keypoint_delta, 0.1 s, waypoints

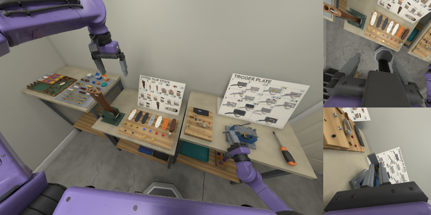R 409 588 292, 2 -1 100, 16 -99 -1, 14. L -215 272 441, 0 100 0, 100 0 -9, 94. Base. Camera 1530, 0 76 64, 100 0 0

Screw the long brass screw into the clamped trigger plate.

R501500501510488500490515501 L500501501 B500500500
